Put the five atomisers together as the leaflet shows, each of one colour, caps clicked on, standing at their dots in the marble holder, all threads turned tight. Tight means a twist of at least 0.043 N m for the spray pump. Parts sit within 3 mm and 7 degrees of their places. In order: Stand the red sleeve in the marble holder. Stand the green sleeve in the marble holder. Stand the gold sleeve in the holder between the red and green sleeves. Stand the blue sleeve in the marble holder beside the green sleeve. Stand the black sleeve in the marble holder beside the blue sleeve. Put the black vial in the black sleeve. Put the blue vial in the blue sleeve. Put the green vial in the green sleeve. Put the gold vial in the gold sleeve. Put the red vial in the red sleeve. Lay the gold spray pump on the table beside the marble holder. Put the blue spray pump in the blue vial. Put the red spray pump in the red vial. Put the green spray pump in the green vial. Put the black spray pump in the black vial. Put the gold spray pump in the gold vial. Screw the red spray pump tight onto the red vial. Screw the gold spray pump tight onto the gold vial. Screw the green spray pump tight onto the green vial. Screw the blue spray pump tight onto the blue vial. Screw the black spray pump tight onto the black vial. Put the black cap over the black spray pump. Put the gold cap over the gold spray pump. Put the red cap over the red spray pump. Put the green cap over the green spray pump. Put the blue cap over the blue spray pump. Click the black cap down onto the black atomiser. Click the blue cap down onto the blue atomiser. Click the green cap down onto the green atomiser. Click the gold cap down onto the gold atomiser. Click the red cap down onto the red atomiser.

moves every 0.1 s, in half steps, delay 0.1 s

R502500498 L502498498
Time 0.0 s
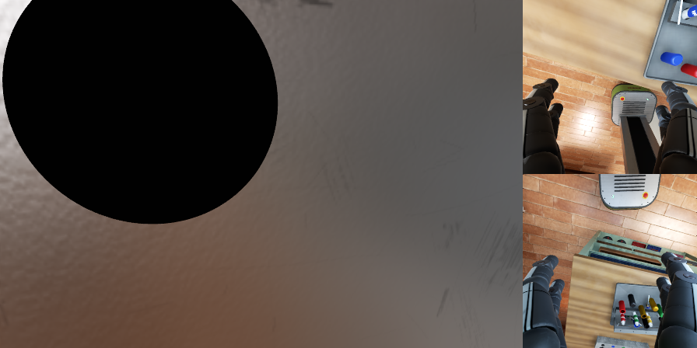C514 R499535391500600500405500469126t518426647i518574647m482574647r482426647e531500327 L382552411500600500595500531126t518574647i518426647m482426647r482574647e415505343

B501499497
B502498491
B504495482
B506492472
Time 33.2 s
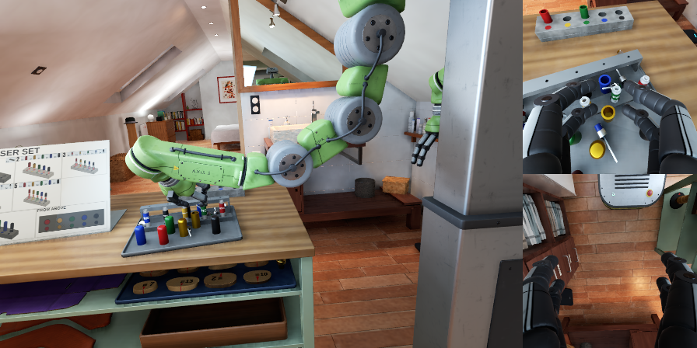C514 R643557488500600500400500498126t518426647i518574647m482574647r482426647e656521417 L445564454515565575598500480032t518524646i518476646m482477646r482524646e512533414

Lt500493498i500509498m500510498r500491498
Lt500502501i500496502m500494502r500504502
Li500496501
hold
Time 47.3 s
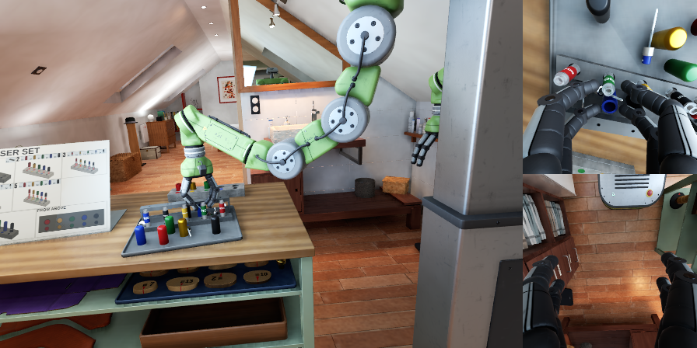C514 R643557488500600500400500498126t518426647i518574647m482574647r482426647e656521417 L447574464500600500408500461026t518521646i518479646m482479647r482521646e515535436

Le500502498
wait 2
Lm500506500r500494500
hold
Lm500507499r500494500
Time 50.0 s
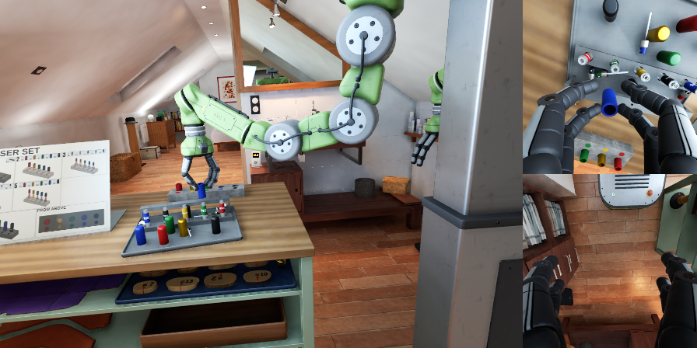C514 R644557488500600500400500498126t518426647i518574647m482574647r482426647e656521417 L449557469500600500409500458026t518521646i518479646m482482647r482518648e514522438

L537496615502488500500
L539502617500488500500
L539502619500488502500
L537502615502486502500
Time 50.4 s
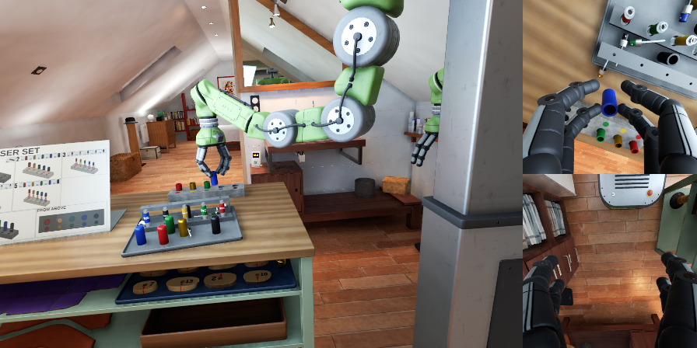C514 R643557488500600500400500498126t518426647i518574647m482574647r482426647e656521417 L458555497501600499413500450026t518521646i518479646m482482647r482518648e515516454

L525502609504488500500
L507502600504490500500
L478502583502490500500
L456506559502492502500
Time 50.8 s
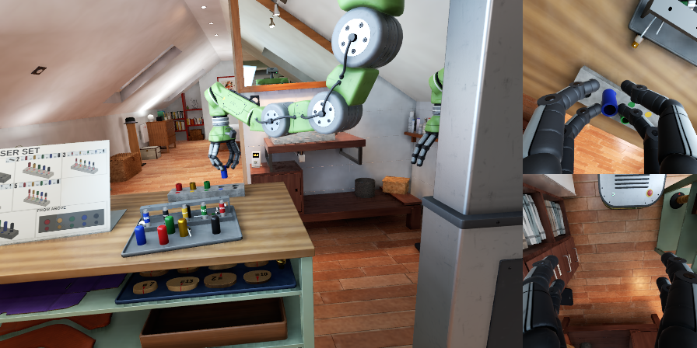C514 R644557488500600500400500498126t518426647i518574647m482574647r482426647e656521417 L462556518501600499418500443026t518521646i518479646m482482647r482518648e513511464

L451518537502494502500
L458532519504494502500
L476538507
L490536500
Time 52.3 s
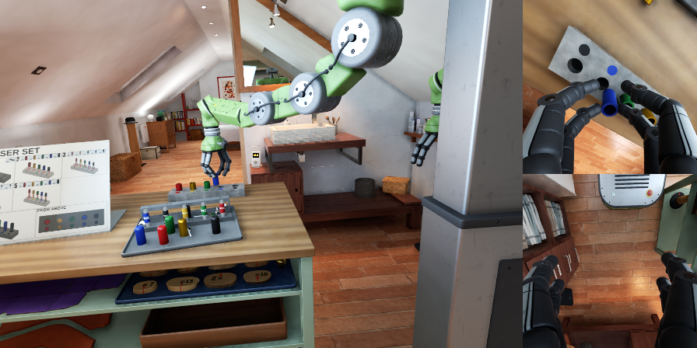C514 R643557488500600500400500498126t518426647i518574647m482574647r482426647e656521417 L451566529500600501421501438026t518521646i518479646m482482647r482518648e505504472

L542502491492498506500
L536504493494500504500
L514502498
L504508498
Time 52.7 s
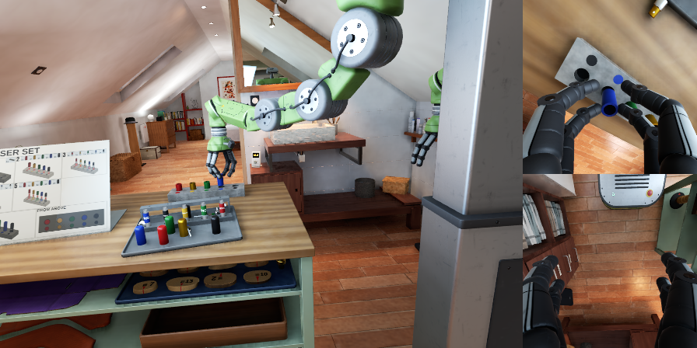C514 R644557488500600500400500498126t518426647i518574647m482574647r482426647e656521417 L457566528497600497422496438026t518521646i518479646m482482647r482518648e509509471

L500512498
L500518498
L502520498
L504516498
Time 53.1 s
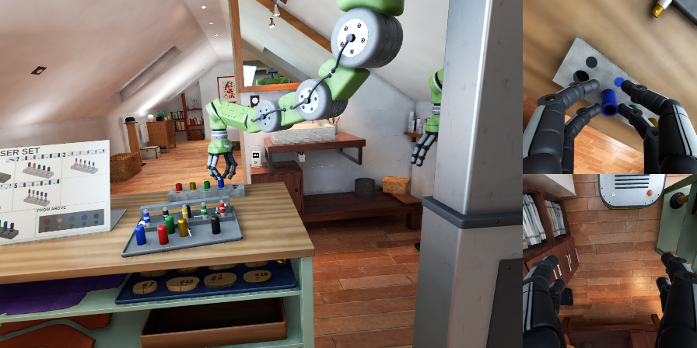C514 R643557488500600500400500498126t518426647i518574647m482574647r482426647e656521417 L456570528498600497422496438026t518521646i518479646m482482647r482518648e509510472

L504508498
hold
hold
L502498498
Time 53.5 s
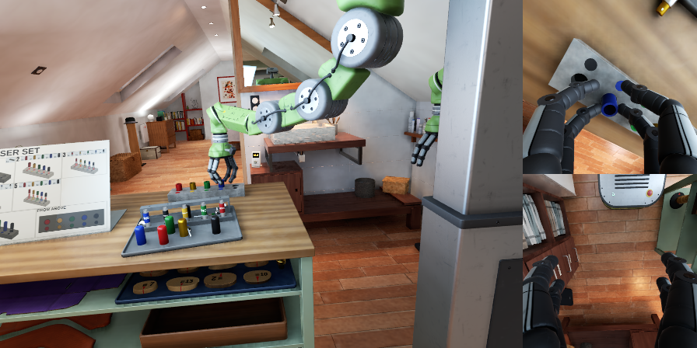C514 R644557488500600500400500498126t518426647i518574647m482574647r482426647e656521417 L457572528497600497422496438026t518521646i518479646m482482647r482518648e510511471

hold
Lm500505499r500495499
Lm500502500r500498500
Lm500499500r500501500
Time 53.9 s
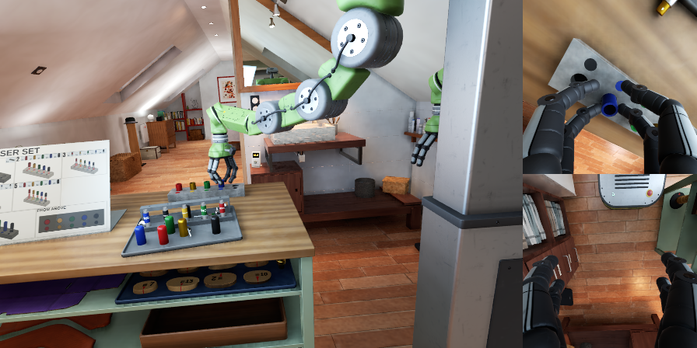C514 R643557488500600500400500498126t518426647i518574647m482574647r482426647e656521417 L457573528497600497422496438026t518521646i518479646m482482648r482519649e510511471

Lt500502500i500498500m500499500r500501500
Lt500503500i500497500m500498499r500502499
Lt500502500i500498500
Lt500499500i500501500
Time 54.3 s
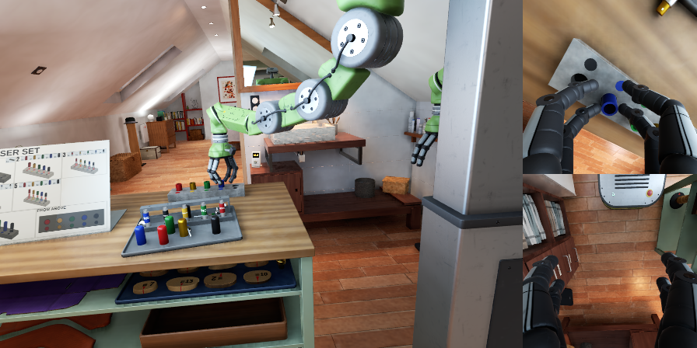C514 R643557488500600500400500498126t518426647i518574647m482574647r482426647e656521417 L457572528497600497422496438030t518523646i518477646m482480647r482520648e510511471

Li500501500m500496500r500503500
L502494498t500499500m500497500r500503499
L502476498r500502499
L502458494
L495448480500506500500
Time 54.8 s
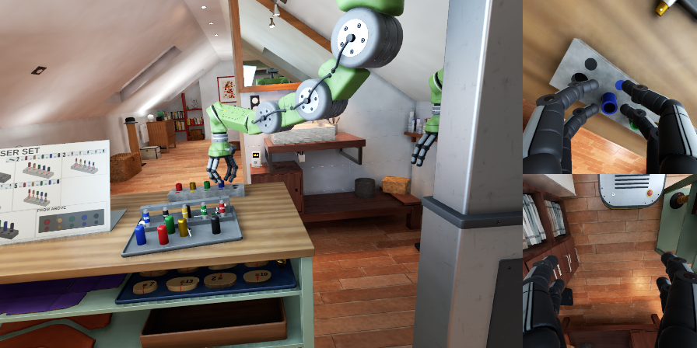C514 R643557488500600500400500498126t518426647i518574647m482574647r482426647e656521417 L457571528497600497422496438028t518522646i518478646m482477647r482523647e509510472

L489448458498510500500
L482458434498514498500
L476474413496518496500r500499500
L469486397494522496500
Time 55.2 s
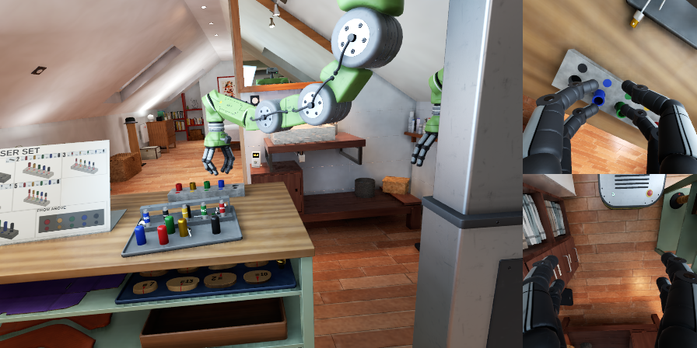C514 R644557488500600500400500498126t518426647i518574647m482574647r482426647e656521417 L453560517498600496417496445028t518522646i518478646m482477647r482523647e509511464

L465492389494524496500
L465496385496526496500
L465496387496526496500
L467496393494524496500
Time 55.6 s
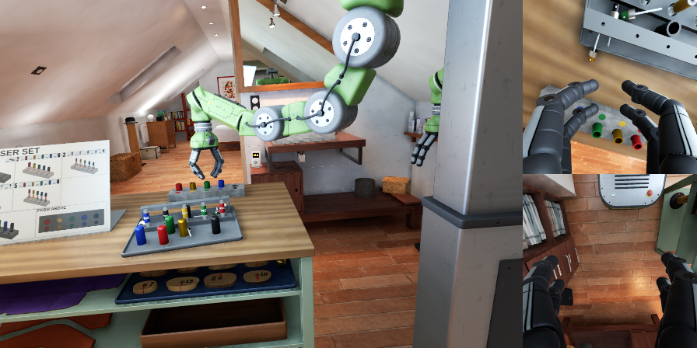C514 R643557488500600500400500498126t518426647i518574647m482574647r482426647e656521417 L446559497499600494409497459028t518522646i518478646m482477647r482522647e507515455

L471496399494522496500
L474500409496520496500
L476506419496516496500
L480516430496514498500
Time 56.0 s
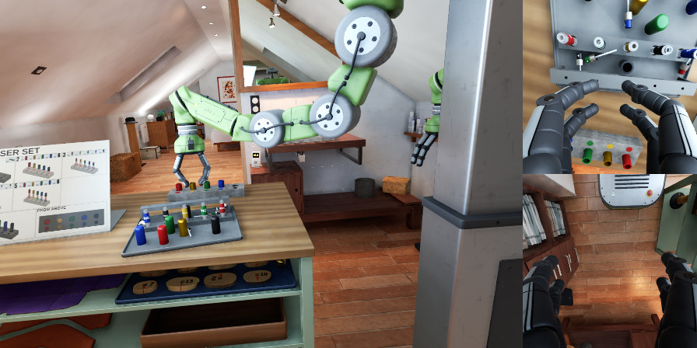C514 R643557488500600500400500498126t518426647i518574647m482574647r482426647e656521417 L439559473501600491403499477028t518522646i518478646m482477647r482522647e504517444

L485524446498512498500
L491532464498508498500
L498534482498504500500
L500522492
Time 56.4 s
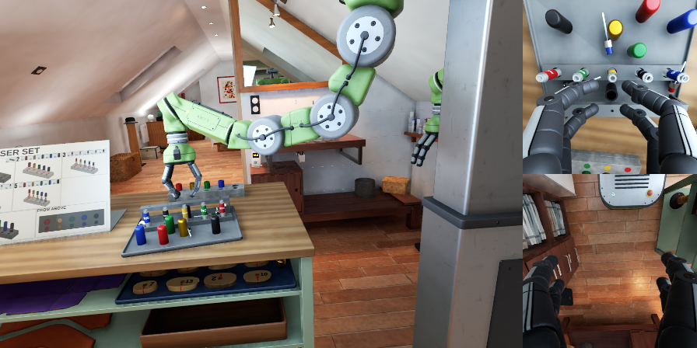C514 R643557488500600500400500498126t518426647i518574647m482574647r482426647e656521417 L435564463502599490401500484028t518522646i518478646m482477647r482522647e503521440

hold
hold
hold
Lt500498500i500503500m500504499r500496499
Lt500494498i500509497m500511497r500490497
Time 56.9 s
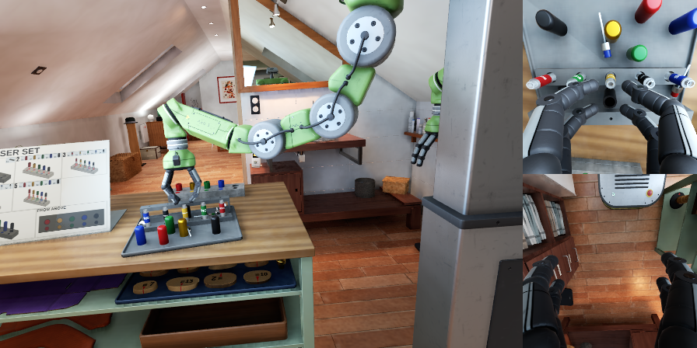C514 R643557488500600500400500498126t518426647i518574647m482574647r482426647e656521417 L435567462502599489401500485028t518522646i518478646m482477647r482522647e504522440

Lt500498500i500503499m500505499r500496499
Lt500501501i500499501m500499501r500502501e506482496
Lt500503501e506482496
L504498498i500497501m500496501r500504501
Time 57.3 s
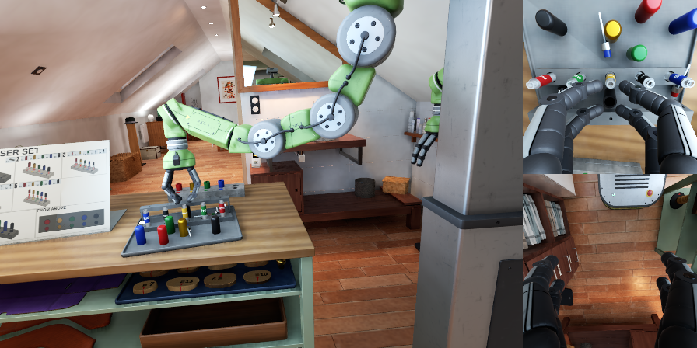C514 R643557488500600500400500498126t518426647i518574647m482574647r482426647e656521417 L435567462502599489401500485021t518519646i518482645m482483646r482517646e504522440

hold
hold
hold
L500516500502502500500
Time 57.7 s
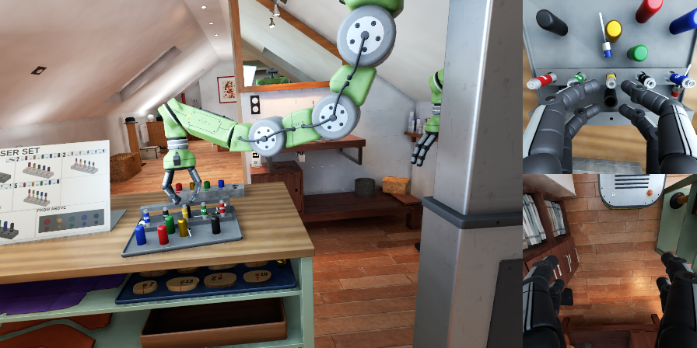C514 R643557488500600500400500498126t518426647i518574647m482574647r482426647e656521417 L435567462502599489401500485026t518521646i518479646m482479647r482521647e504521440

L500532502
L500534500
L500524500
L502512498
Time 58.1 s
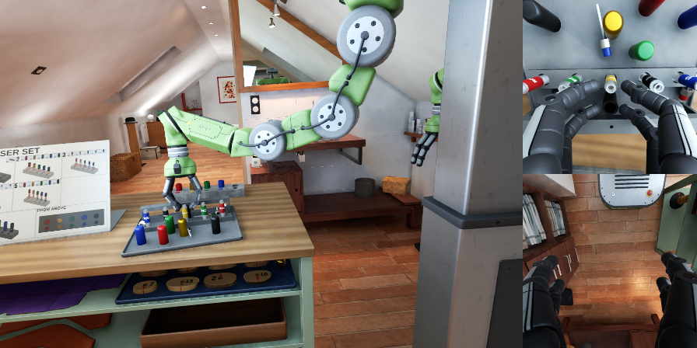C514 R643557488500600500400500498126t518426647i518574647m482574647r482426647e656521417 L435573463502599490401500486026t518521646i518479646m482479647r482521647e504523440

hold
hold
hold
Lm500506500r500494500
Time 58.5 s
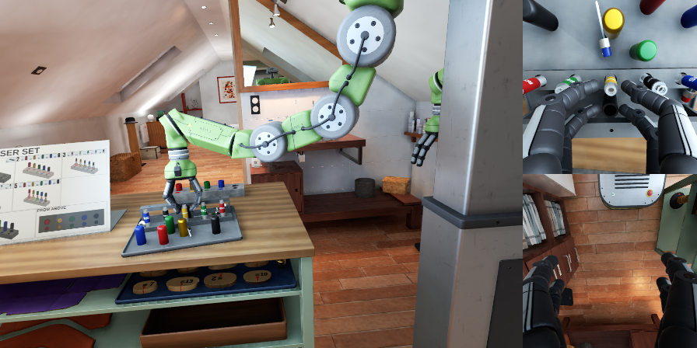C514 R644557488500600500400500498126t518426647i518574647m482574647r482426647e656521417 L435574463502599490401500486026t518521646i518479646m482479647r482521647e505524440

hold
Lm500507500r500494500
Lm500507499r500493499
Lm500508498r500492498
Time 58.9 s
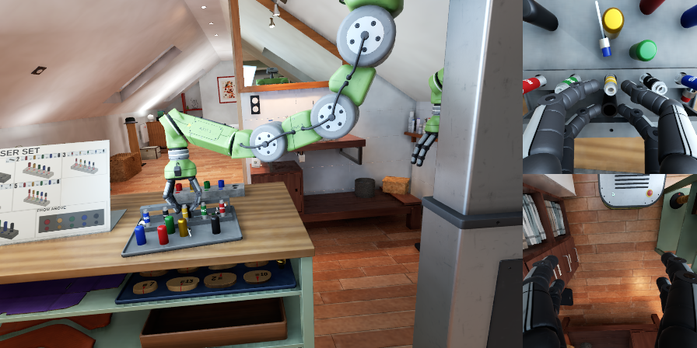C514 R643557488500600500400500498126t518426647i518574647m482574647r482426647e656521417 L435574463502599490401500486026t518521646i518479646m482483648r482518648e505524440

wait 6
L502500500
hold
hold
hold
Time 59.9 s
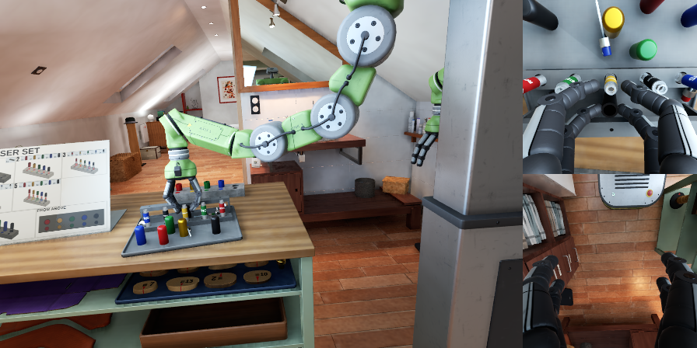C514 R644557488500600500400500498126t518426647i518574647m482574647r482426647e656521417 L435574463501599490401500486026t518521646i518479646m482483648r482518648e505524440

L502480498
L502458498
L502438498
L504428502
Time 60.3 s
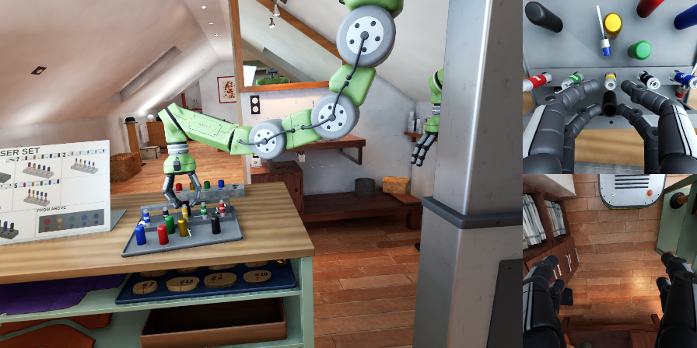C514 R643557488500600500400500498126t518426647i518574647m482574647r482426647e656521417 L435569463501599490401500486026t518521646i518479646m482483648r482518648e504522440

L508422516
L519424538500496500500
L534446571500494500500
L547476599500494500500
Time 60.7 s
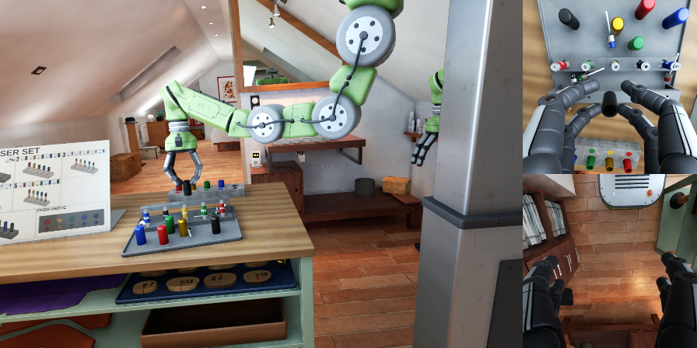C514 R643557488500600500400500498126t518426647i518574647m482574647r482426647e656521417 L439552472501599490401499483026t518521646i518479646m482483648r482518648e505511444

L551496613500492500500
L553504617500492500500
L553506615502492500500
L551506613502490500500
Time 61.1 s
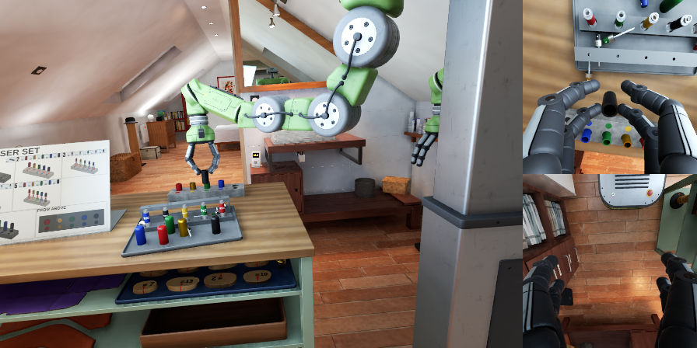C514 R643557488500600500400500498126t518426647i518574647m482574647r482426647e656521417 L450553497502599489403499478026t518521646i518479646m482483648r482518648e508507456

L549506605502492500500
L547506597502494500500
L542510587502494502500
Re500502502 L536514577502494502500e509466546
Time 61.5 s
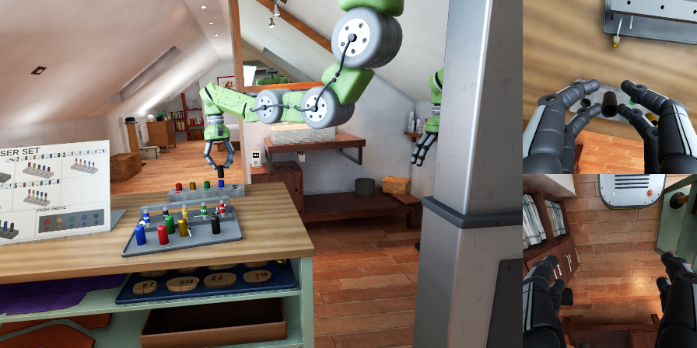C514 R643557488500600500400500498126t518426647i518574647m482574647r482426647e656521417 L460555519502599489404499472026t518521646i518479646m482483648r482518648e510502469

L530524563502494500500
L523530549
L515536528
L506532510502498502500
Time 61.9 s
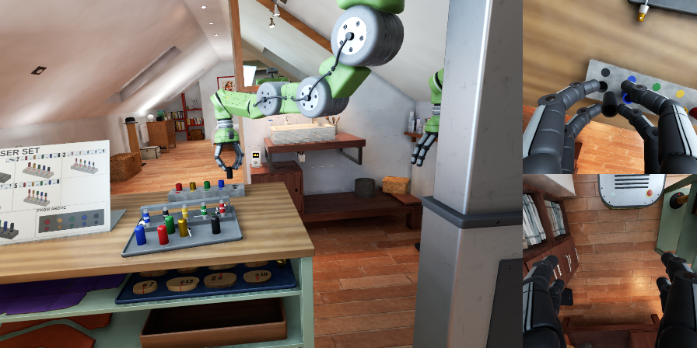C514 R643557488500600500400500498126t518426647i518574647m482574647r482426647e656521417 L465561530503599489405499470026t518521646i518479646m482483648r482518648e511498475

L502522500
hold
hold
hold
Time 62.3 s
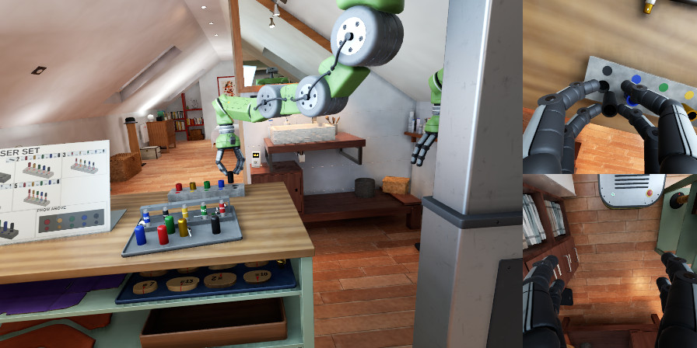C514 R643557488500600500400500498126t518426647i518574647m482574647r482426647e656521417 L465565531502599490405499469026t518521646i518479646m482483648r482518648e511500476

L520500487
L533504479
L528506481
L512504492
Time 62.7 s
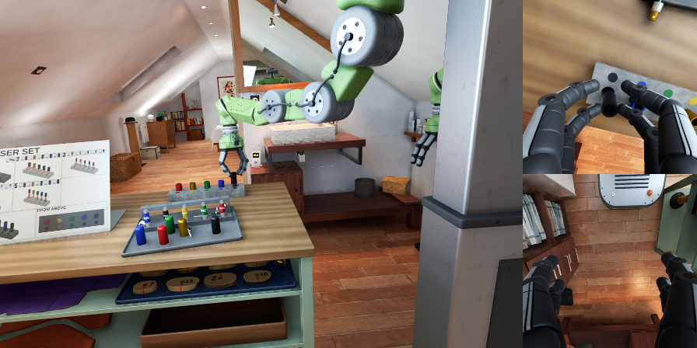C514 R643557488500600500400500498126t518426647i518574647m482574647r482426647e656521417 L469566528502600490405499469026t518521646i518479646m482483648r482518648e514503473

L504508498
L502514500
L500518500
L500520498
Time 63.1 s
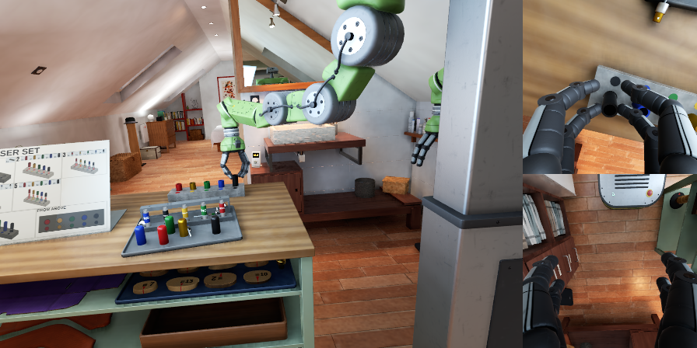C514 R643557488500600500400500498126t518426647i518574647m482574647r482426647e656521417 L469569528502599490405499469026t518521646i518479646m482483648r482518648e515505473

L502516496
L504508498
L504502498
L502498498
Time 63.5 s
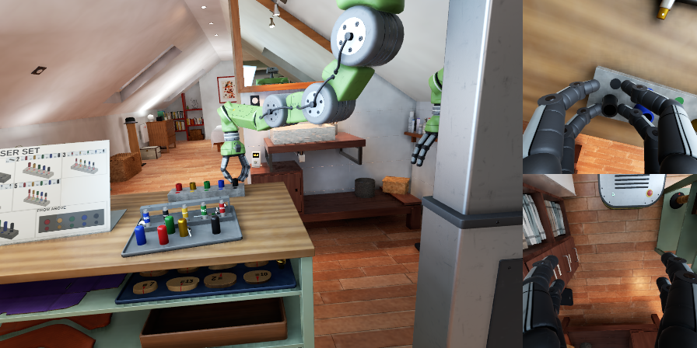C514 R643557488500600500400500498126t518426647i518574647m482574647r482426647e656521417 L469572528502599490405499469026t518521646i518479646m482483648r482518648e515507473

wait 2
L502498498m500504499r500496499
Lm500501500r500499500
Lt500501500i500499500m500499500r500501500
Lt500502500i500498500m500498500r500502500
Lt500503500i500497500m500498500r500502500
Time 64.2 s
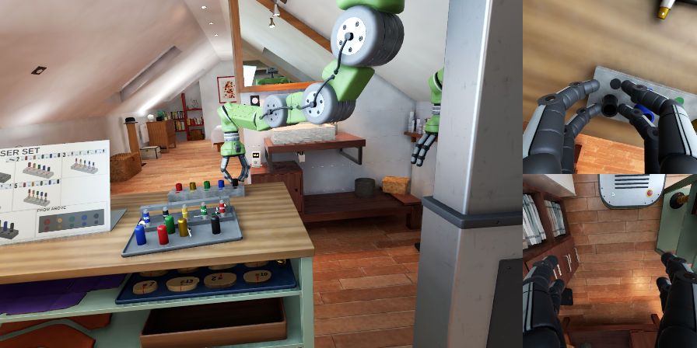C514 R643557488500600500400500498126t518426647i518574647m482574647r482426647e656521417 L469572528502599490405499469027t518522646i518479646m482481648r482519648e515507473

Lt500501500i500499500
Lt500499500m500497499r500503499
Lt500499500m500496499r500503499
L502486498m500497499
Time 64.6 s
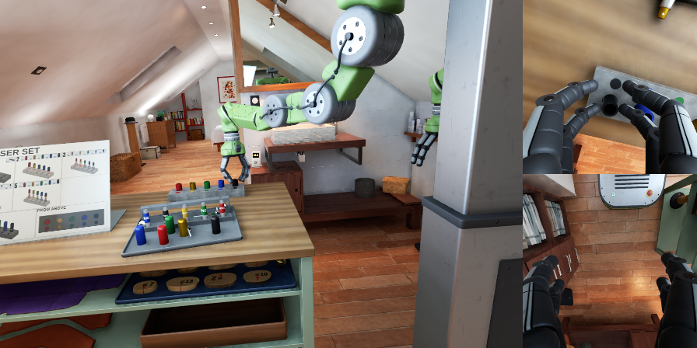C514 R643557488500600500400500498126t518426647i518574647m482574647r482426647e656521417 L469572528502599490405499469029t518523646i518477646m482479648r482521648e515507473

L502464498
L496450486498504500500
L483446466496510500500
L469454443494514502500
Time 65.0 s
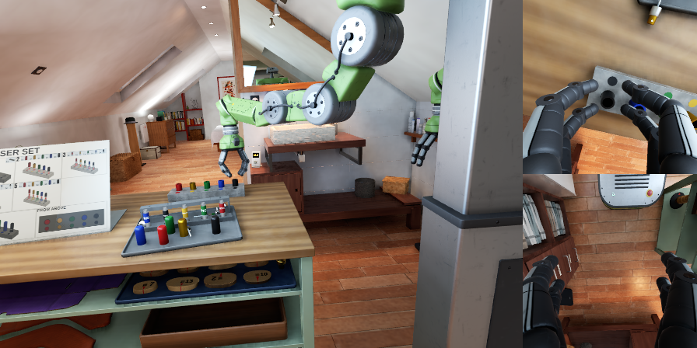C514 R643557488500600500400500498126t518426647i518574647m482574647r482426647e656521417 L468565526502599489404498471029t518522646i518477646m482477647r482523647e515504472

L454466423492518502500
L446478409490522502500
L437484400488526502500
L435490394486528502500
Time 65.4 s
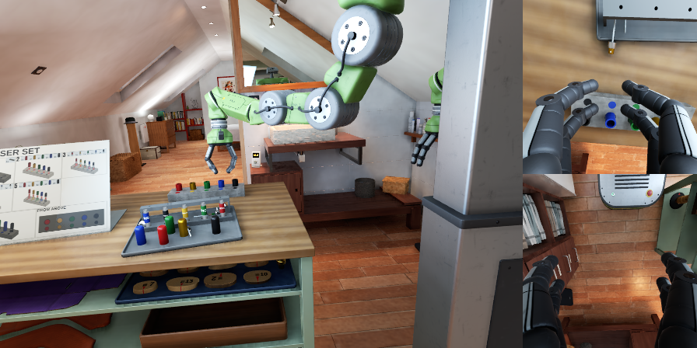C514 R643557488500600500400500498126t518426647i518574647m482574647r482426647e656521417 L457558509498599484401496486029t518523646i518477646m482477647r482523647e512504465

L435492394486528502500
L437492396486528500500e477524465
L435492394484530500500e475524467
Re500498502 L437492396484528500500e475524469
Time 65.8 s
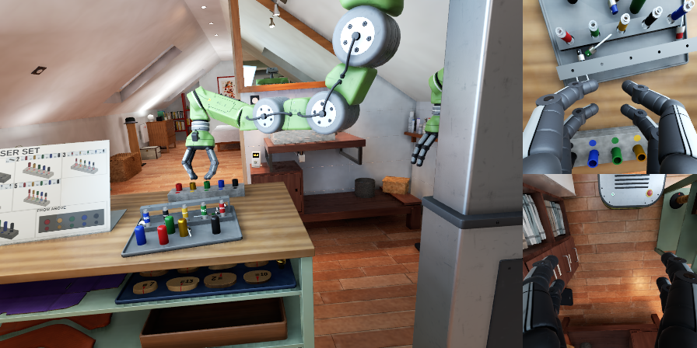C514 R643557488500600500400500498126t518426647i518574647m482574647r482426647e656521417 L442557486493597475400495508029t518523646i518477646m482477647r482523647e508508456

L439492402486526500500
L446496409486522500500
L450500417488520500500
L456508427490516500500
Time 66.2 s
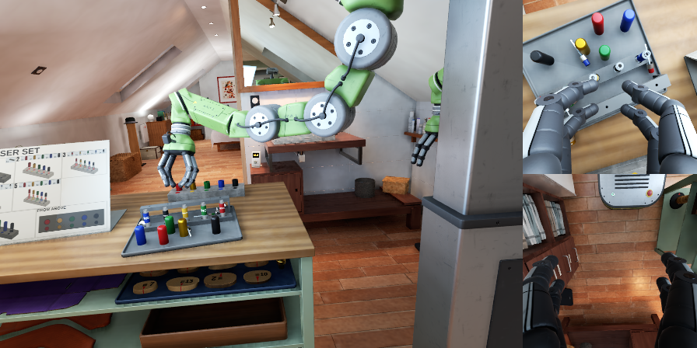C514 R643557488500600500400500498126t518426647i518574647m482574647r482426647e656521417 L427556463488593466404498529029t518523646i518477646m482477647r482523647e501514448

L464516437492514500500
L473524455494512500500
L485534472496508500500
L496530486496504502500
